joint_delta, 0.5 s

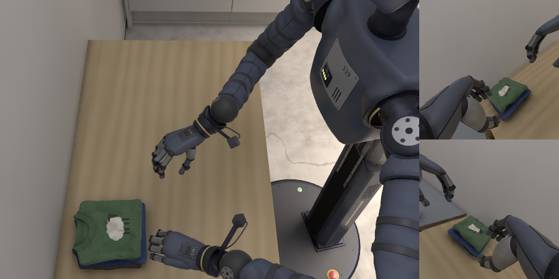R joints 15 19 -46 114 -10 -59 52, 509 -5 198, 33 26 -90, 92 12 37, 46, tips 15 17 124, 21 77 125, 4 77 125, -12 77 122, -28 79 109. L joints 62 62 -94 101 34 -6 50, 554 193 199, 22 -37 -90, -80 46 -38, 45, tips 15 -17 124, 21 -77 126, 4 -77 125, -13 -77 121, -28 -79 109. Torso joints 851. Base. Camera 609 610 1327, -17 -52 -84, -97 24 4

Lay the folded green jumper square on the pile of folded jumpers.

R537518512537590432477501t500500500i500500500m500500500r500500500l500499500 L749487237504622542494499t500500500i500500500m500500500r500500500l500500500 B500500500
